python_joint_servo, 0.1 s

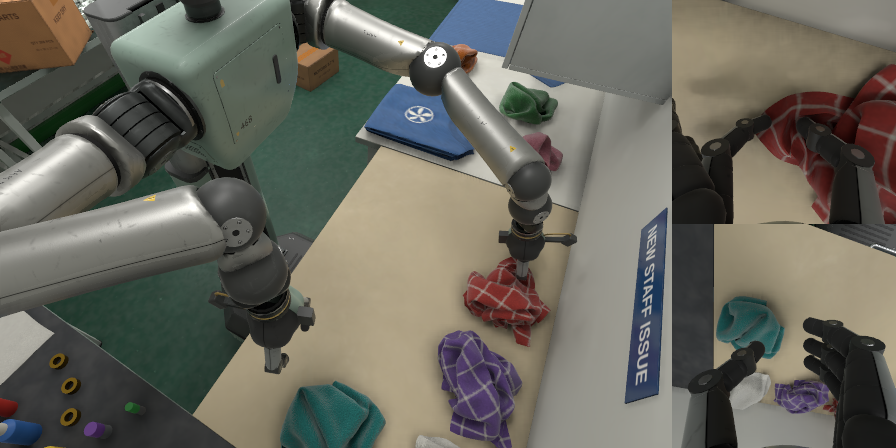R joints 138 67 -129 129 -84 17 37, 403 -349 1004, 2 -1 -100, -34 94 -2, 40, tips 0 -30 145, 23 28 147, 0 28 147, -23 29 147. L joints 87 0 -121 37 -60 8 -125, 745 121 799, 26 9 -96, 19 -98 -4, 25, tips 0 22 144, 23 -102 129, 0 -21 146, -23 -100 132. Torso joints 707. Base. Camera 590 -464 1592, -32 49 -81, 87 49 -4
right.servo_j([2.417, 1.162, -2.245, 2.249, -1.474, 0.292, 0.647])
right.gripper.move(0.040)
right.move_thumb(0.000, -0.030, 0.145)
right.move_index(0.023, 0.028, 0.147)
right.move_middle(0.000, 0.028, 0.147)
right.move_ring(-0.023, 0.029, 0.147)
left.servo_j([1.510, -0.001, -2.114, 0.642, -1.039, 0.136, -2.185])
left.gripper.move(0.025)
left.move_thumb(0.000, 0.022, 0.144)
left.move_index(0.023, -0.102, 0.129)
left.move_middle(0.000, -0.021, 0.146)
left.move_ring(-0.023, -0.100, 0.132)
torso.move(0.707)
base.move(0.000, 0.000, 0.000)

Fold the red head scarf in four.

right.servo_j([2.417, 1.160, -2.244, 2.250, -1.475, 0.293, 0.649])
right.move_middle(0.000, 0.029, 0.147)
right.move_ring(-0.023, 0.028, 0.147)
left.servo_j([1.504, -0.007, -2.118, 0.633, -1.038, 0.139, -2.187])
left.gripper.move(0.000)
left.move_thumb(0.000, 0.012, 0.141)
left.move_index(0.023, -0.096, 0.134)
left.move_middle(0.000, -0.003, 0.140)
left.move_ring(-0.023, -0.096, 0.135)
